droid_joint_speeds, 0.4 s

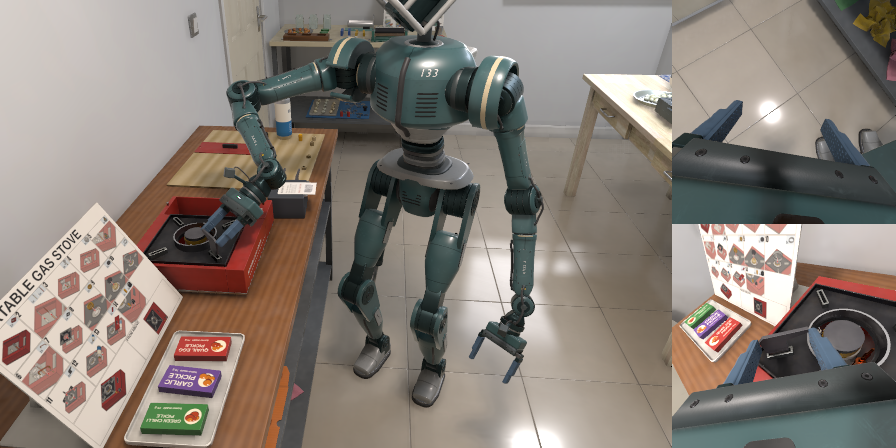R joints 77 43 -103 97 12 -67 -77, 622 -256 936, 83 -25 -50, -31 -95 -3, 67. L joints -11 18 -1 35 -64 25 -121, 224 370 467, 51 -17 -84, -35 -94 -2, 110. Torso joints 431. Base. Camera 1340 557 1618, -71 -46 -53, -53 84 -1

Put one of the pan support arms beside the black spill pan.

[-0.07, 0.06, 0.04, 0.00, -0.07, 0.15, 0.15, 0.48, 0.00, 0.00, 0.00, 0.00, 0.00, 0.00, 0.00, 0.00, 0.000, 0.000, 0.000, 0.000]
